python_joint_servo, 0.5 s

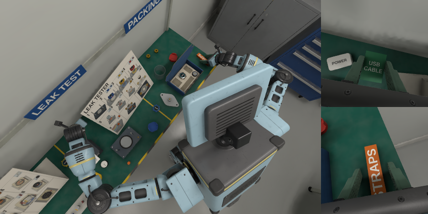R joints 105 71 -81 107 -116 48 29, 606 -374 23, 63 15 -76, 24 -97 1, 56. L joints 125 74 -90 83 -104 68 32, 597 583 79, 44 16 -88, 36 -93 0, 43. Torso joints 316. Base. Camera 272 278 1003, 18 -18 -97, -52 -85 6
right.servo_j([1.840, 1.246, -1.406, 1.864, -2.033, 0.836, 0.509])
right.gripper.move(0.056)
left.servo_j([2.179, 1.297, -1.571, 1.445, -1.814, 1.183, 0.561])
left.gripper.move(0.043)
torso.move(0.316)
base.move(0.000, 0.000, 0.000)

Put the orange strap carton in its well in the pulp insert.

right.servo_j([1.839, 1.244, -1.405, 1.866, -2.043, 0.841, 0.525])
right.gripper.move(0.025)
left.gripper.move(0.041)
